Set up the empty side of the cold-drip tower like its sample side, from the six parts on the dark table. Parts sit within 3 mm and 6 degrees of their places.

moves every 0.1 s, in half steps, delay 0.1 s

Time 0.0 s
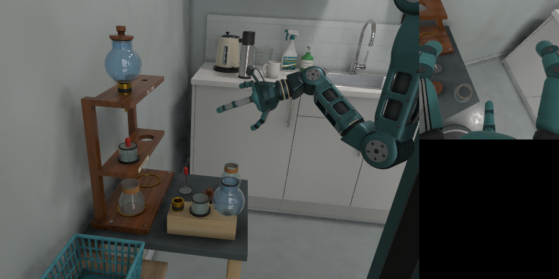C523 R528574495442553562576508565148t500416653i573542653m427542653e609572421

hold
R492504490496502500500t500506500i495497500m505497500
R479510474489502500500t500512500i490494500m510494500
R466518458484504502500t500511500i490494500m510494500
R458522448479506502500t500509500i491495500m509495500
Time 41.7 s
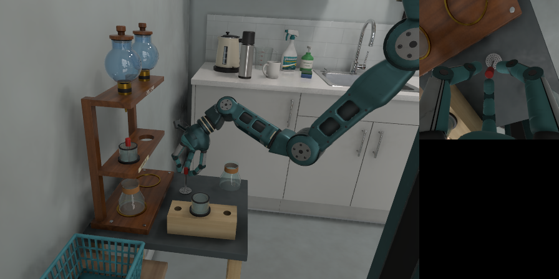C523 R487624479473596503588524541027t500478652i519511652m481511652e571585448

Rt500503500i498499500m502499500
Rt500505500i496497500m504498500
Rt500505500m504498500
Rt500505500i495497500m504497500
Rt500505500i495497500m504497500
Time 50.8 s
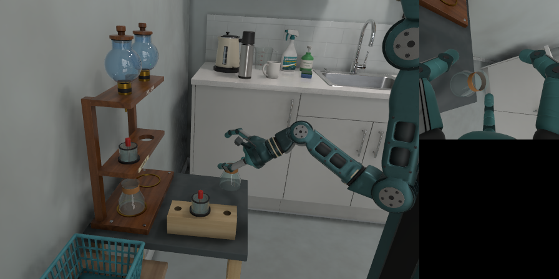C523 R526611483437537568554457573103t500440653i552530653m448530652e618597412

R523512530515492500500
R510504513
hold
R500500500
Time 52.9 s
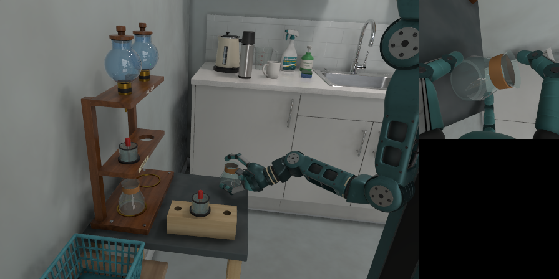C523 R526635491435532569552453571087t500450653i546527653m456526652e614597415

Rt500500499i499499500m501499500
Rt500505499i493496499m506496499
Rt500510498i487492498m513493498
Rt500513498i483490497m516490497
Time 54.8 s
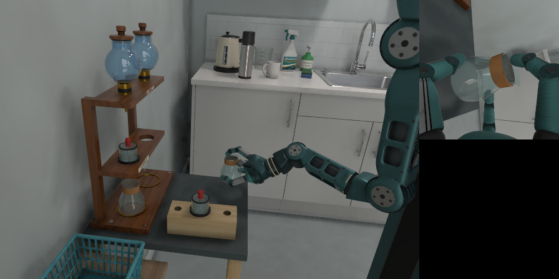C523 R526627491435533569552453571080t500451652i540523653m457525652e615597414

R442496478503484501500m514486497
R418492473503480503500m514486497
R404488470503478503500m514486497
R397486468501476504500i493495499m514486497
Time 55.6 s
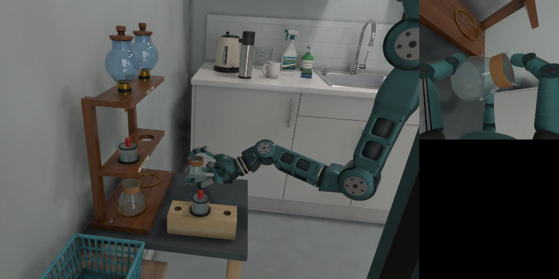C523 R490624480418527550533452581080t500451652i540523652m457525652e596597430

R397510492503486501500t499512499i494495499m513485497
R408516507i494495499m513485497
R423516518500496500500i495496499m513485496
R436514524t499513498i495496499m513484496
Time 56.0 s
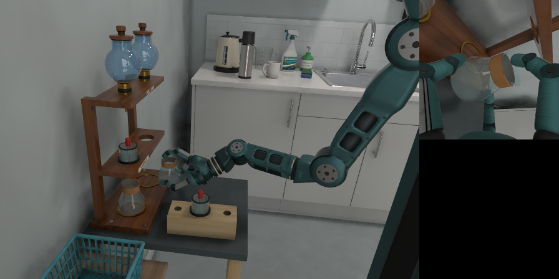C523 R469626479414526544527451583080t500451652i540523652m457525652e579591438

R448508525i495496499m513484496
R456504524t499513498i495496499m512485497
R461502522t499512498i495496499m512485497
R464502519t499512498i495496499m513485497
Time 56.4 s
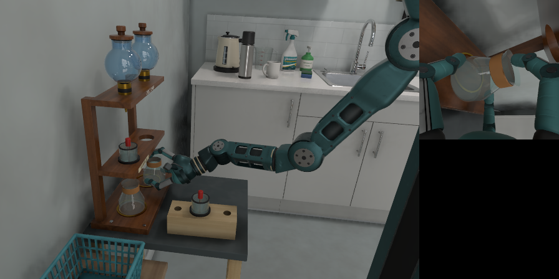C523 R458628483413525543527451583080t500451652i540523652m457525652e567584444

R476500514t499513498i496496499m513485497
R490500506t499513498i496496499m513485497
Rt499512498i496496499m512485497
Rt499512498i496496499m512485497
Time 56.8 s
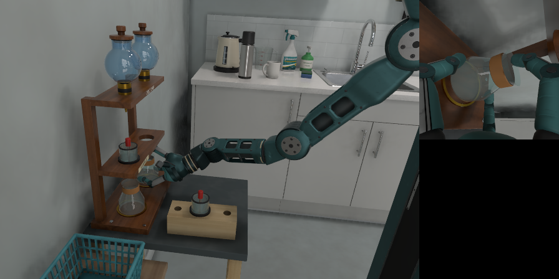C523 R454628486413526543527451583080t500451652i540523652m457525652e563581447

Rt499512498i496496500m513485497
R499502498t499512498i496496500m513485497
R499506498t499512498i496496499m512485497
R500508500t499512498i496496499m512485497
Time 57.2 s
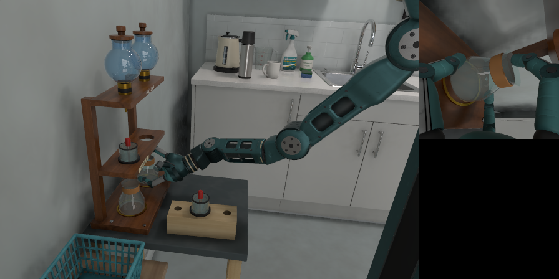C523 R454628486413526543527451583080t500451652i540523652m458525652e562580447

R500508500t499512498i496496499m512485497
R500504500t499512498i496495499m513485497
Rt499512498i496495499m513485497
Rt499512498i496495499m512485497
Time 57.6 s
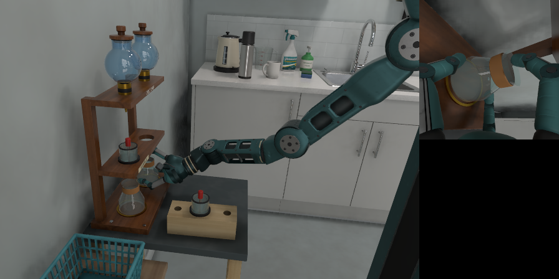C523 R454630486413526543527451583080t500451652i540523652m457525652e562580447

Rt499512498i496495499m512485497
Rt499512498i496495499m513485497
Rt500506499i498498500m506492499
Rt500500501i500500501m500500501
Rt500499500i501501500m499500500
Rt500499500i502501500m499501500
Rt500498499i503502499m499501499
Rt500498500i503502500m498501500
Rt500494500i507504500m495503500
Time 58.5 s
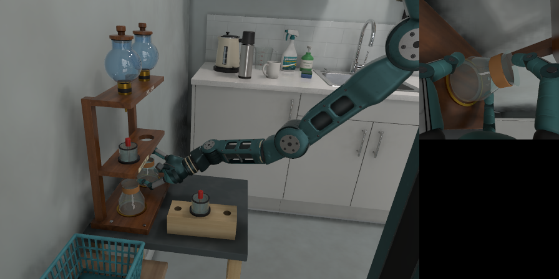C523 R454630486413526543527451583085t500448652i542524652m455526652e562580447

hold
Ri505503500m497501500
Rt500499500
R509500496
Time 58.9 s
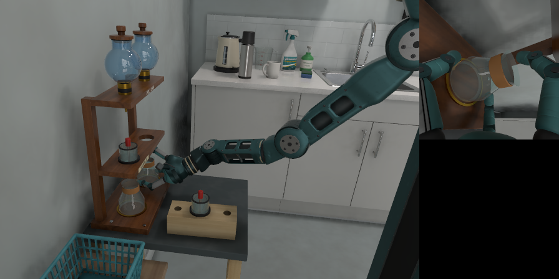C523 R454630486413526543527451583097t500443652i548528652m451528652e562580447

R523498488
R536494481
R545488478
R550482475499498498500t500506500i495497500m505497500
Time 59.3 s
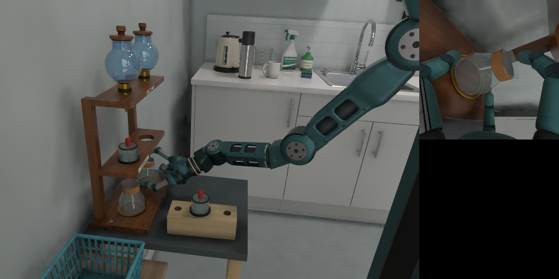C523 R459629483413526543527451583097t500443652i549528652m451528652e571587442

R558478472500496496500t500512500i490494500m510494500
R565470468501494491500t500512500i490494500m511494500
R571462463500490485500t500502500i496498500m504498500
R577456460500488483500t500507499i491495499m509495499
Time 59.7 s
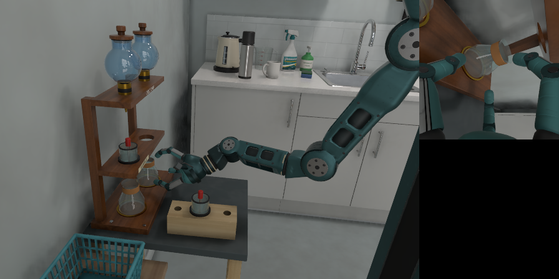C523 R472624477413531540521450584076t500454652i540523652m460523652e584593436

R582454456500486483500t500501500i499500500m501500500
R584454451498486484500t500506499i494497499m506496499
R582454446498486486500t500500501i501501500m499501500
R579460440499488487500
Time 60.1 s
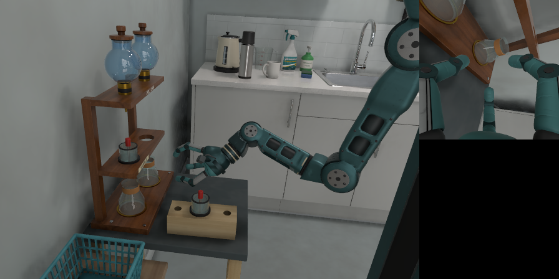C523 R489615467415542531507450586067t500458652i536521652m465520652e596597430

R576464433498486490500m498501501
R569472425496486491500t500499500
R561480415497484493500
R550496409495484498500
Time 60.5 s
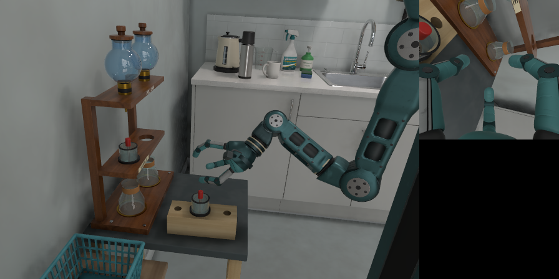C523 R505609453416549523495451587070t500457653i537522652m463522653e606598423

R535512410493484503500
R521522423491488506500
R509522442494490507500
R503516464495494504500
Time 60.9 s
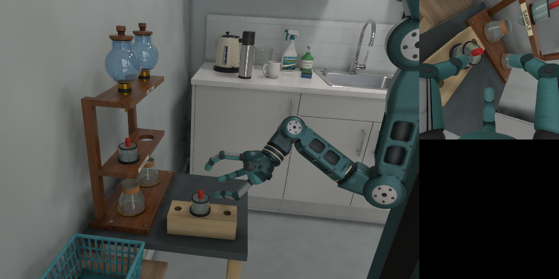C523 R511611435413548513488454588070t500456653i537522652m463522653e617597419

R500508485
hold
hold
hold
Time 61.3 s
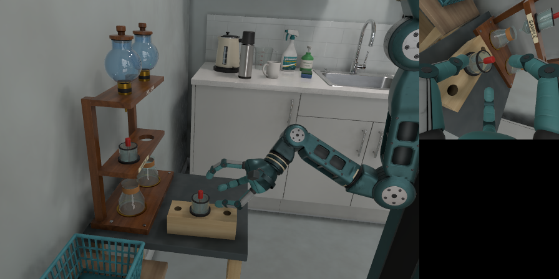C523 R512612432412547510486456589070t500456653i537522652m463522653e618597418

R486510503
R474522504498500501500
R463532504
R461534505
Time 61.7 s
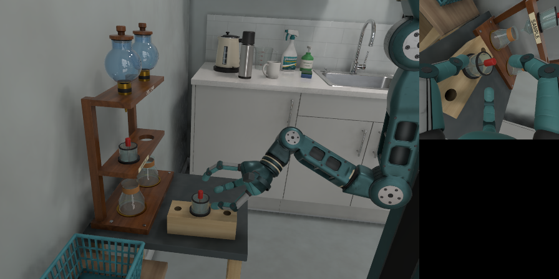C523 R507616433412547510487456589070t500456653i537522652m463522653e615597420

R465530503501498502500
R471522503
R477518503
R482516503
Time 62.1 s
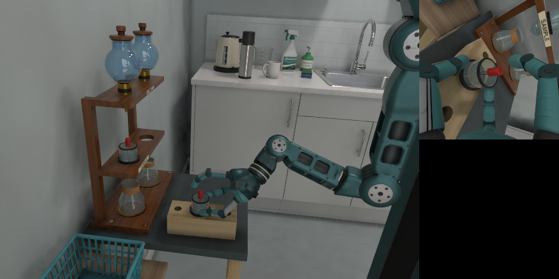C523 R501622433412546509486456589070t500456653i537522652m463522653e610598421

R490510502
hold
hold
Rt500506500i496498501m505497500
Rt500512500i491495501m510494500
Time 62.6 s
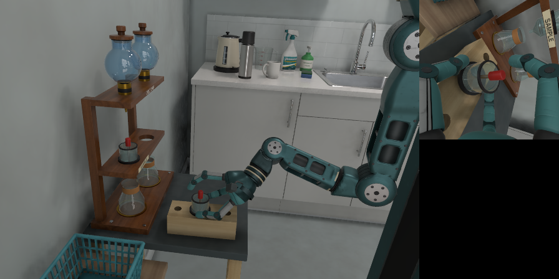C523 R499623434412546509486456589068t500458653i537521652m464521653e609598422

Rt500513500i490494500m511494500
Rt500501500i496498500m503498500
Rt500503498i497498498m506497497
Rt500509496i492496496m512493495
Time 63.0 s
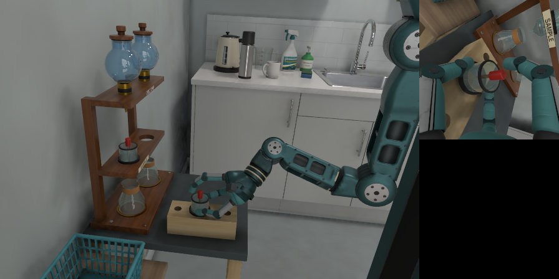C523 R499623434412546509486456589055t500463653i529517652m469518653e609598422

Rt500513496i489493495m515491494
Rm514492495
Rt500514496i493496498m516491494
R500500500
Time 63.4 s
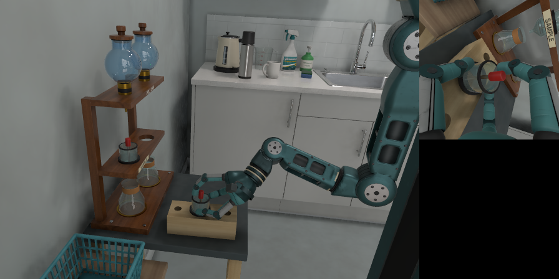C523 R499623433412546509486456589044t500465652i518510648m470518652e609598422

R500490500i498499500
R500474500
R500452500
R500434500
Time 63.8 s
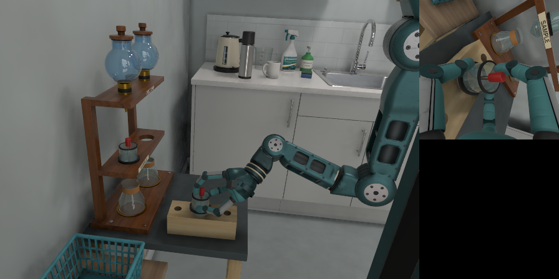C523 R499618433412546509486456589043t500465652i516509648m470518652e608598422

R500432500
R500444500
R500464500
R500482500
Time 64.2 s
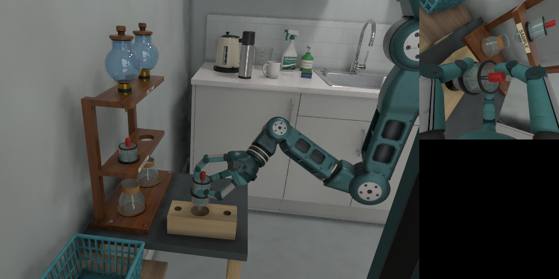C523 R499606433412546509486456589043t500465652i516509648m470518652e605598423

hold
hold
hold
R494486517501502502500
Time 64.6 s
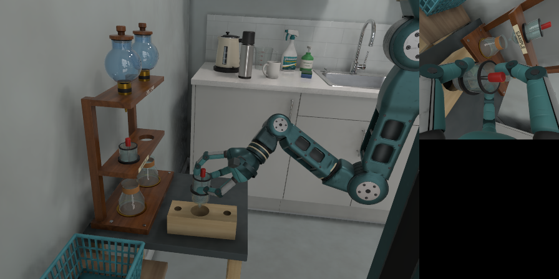C523 R499606433412546509486456589043t500465652i516509648m470518652e605598423

R490470539501504504500
R482454561502508506500
R477446576503510507500
R473438584502512510500
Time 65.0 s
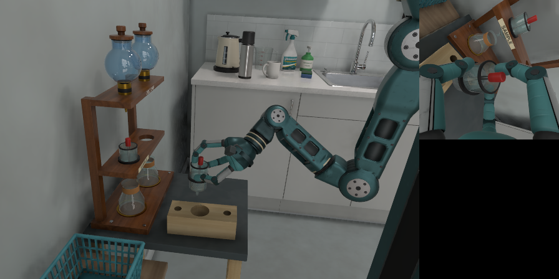C523 R496597445411543514492454589043t500465652i516509648m470518652e598597427

R472436585502512510500
R467434584503514512500
R460436583504518516500
R453442581504520516500
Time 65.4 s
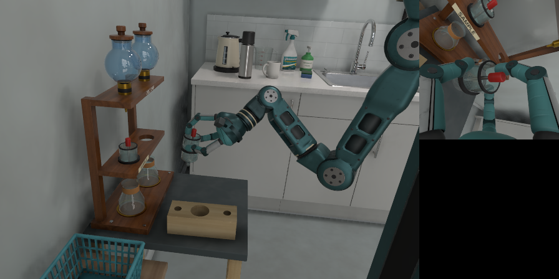C523 R489584463409535524505453588043t500465652i516509648m470518652e587594436

R443448577504518516500
R434462566503514514500
R426478551504512509500
R427492538
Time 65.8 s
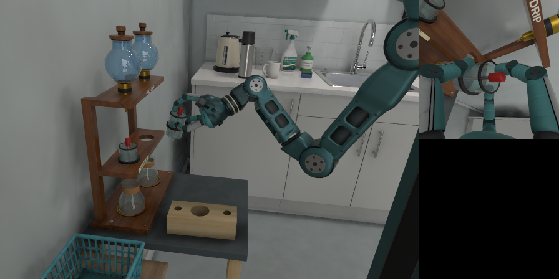C523 R475576477410526534519452586043t500465652i516509648m470518652e577589443

R433498527501502502500
R442504521
R451506518
R461506516
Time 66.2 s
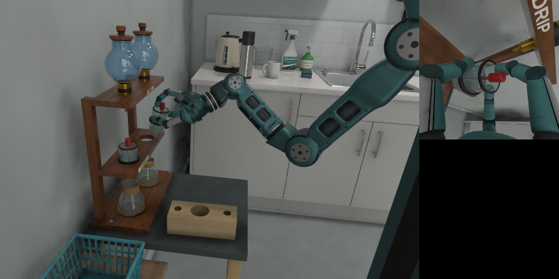C523 R463576482410525535520452585043t500465652i516509648m470518652e568584447

R470506512
R483504507
R494502500
hold
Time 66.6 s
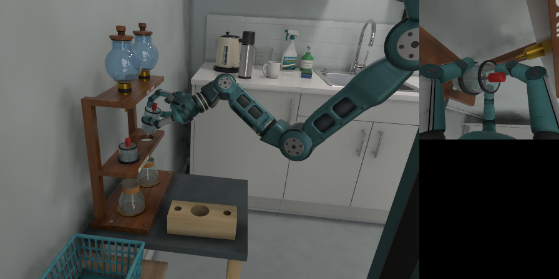C523 R458577484410525535520452585043t500465652i516509648m470518652e565582448

hold
R500502500501500502500
R499506503501500504500
R495510504500500500500
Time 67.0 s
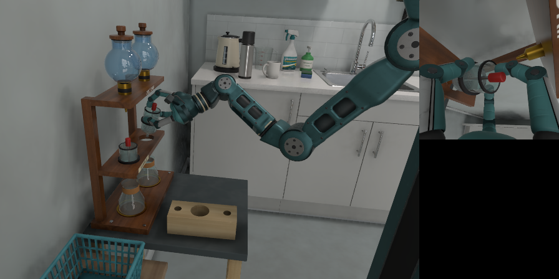C523 R458578484409524535521452585043t500465652i516509648m470518652e566582448

R493512503498500494500
R490514502496500491500
R489516504496500489500
R489514504496500489500
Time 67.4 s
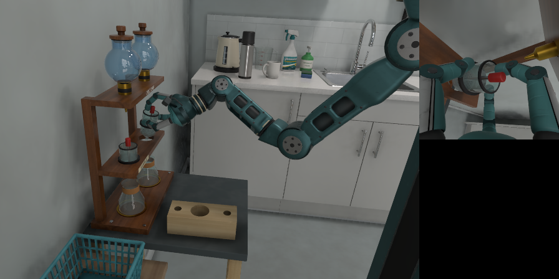C523 R456581485411529535518452586043t500465652i516509648m470518652e563580449

R491514504496500489500
R490514502496500489500
R491514504496500489500
R493514503496500491500
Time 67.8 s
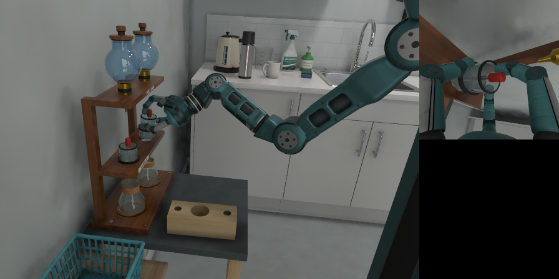C523 R454584486414537534514454588043t500465652i516509648m470518652e560577450

R493518503496500491500
R493520503496500491500
R494522502496500489500
R496526501496500491500
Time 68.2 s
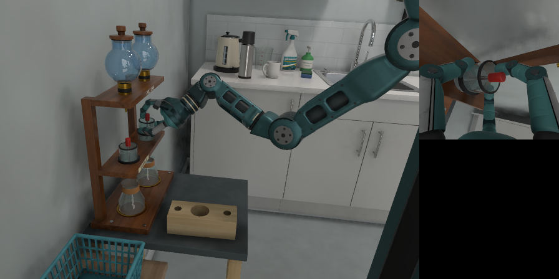C523 R453589486417544533511455589043t500465652i516509648m470518652e558575451

R496522501498500494500
R498516501
hold
hold
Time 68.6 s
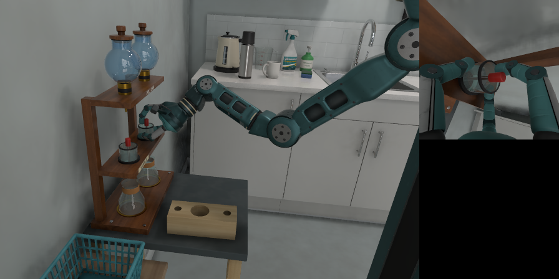C523 R452592486418547532510456589043t500465652i516509648m470518652e557574452

hold
Rt500507498m508495498
Rt500499500m501500500
Ri501501500m499500500
Rt500499500i502501500m499501500
Rt500498500i503502500m498501500
Rt500497500m498501500
Rt500494500i512507503m495503500
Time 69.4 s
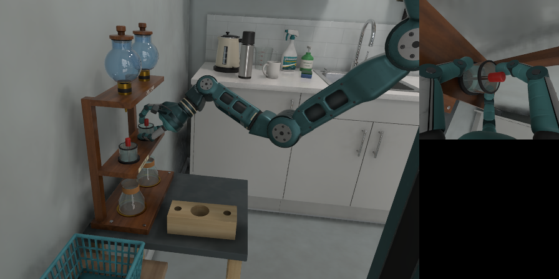C523 R452592486418547532510456589048t500462652i518511648m467519652e557574452

Rt500496500i514508504m496502500
Rt500499500i513508504m499501500
Ri508505502
R507494497
